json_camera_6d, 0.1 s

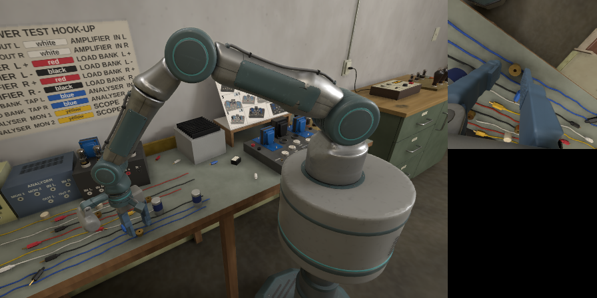R -298 269 738, 5 87 49, -68 39 -62, 40. Base. Camera 589, -7 -87 -49
{"arm": {"position": [-0.298, 0.269, 0.738], "rotation": [0.728, 0.300, -0.616, -0.683, 0.389, -0.618], "gripper": 0.040}, "base": [0.000, 0.000, 0.000]}

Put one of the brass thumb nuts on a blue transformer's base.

{"arm": {"position": [-0.296, 0.281, 0.744], "rotation": [0.728, 0.299, -0.617, -0.683, 0.390, -0.618], "gripper": 0.040}, "base": [0.000, 0.000, 0.000]}
